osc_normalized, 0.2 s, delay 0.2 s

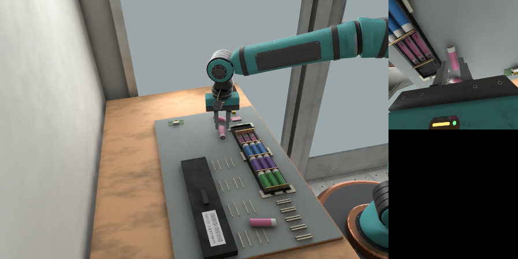R 500 -457 53, 0 0 -100, 85 -52 0, 27. Camera 993 235 648, -39 -71 -58, -86 51 -6

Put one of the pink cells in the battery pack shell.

[0.003, 0.003, -0.045, -0.006, -0.013, -0.015, 0.52]
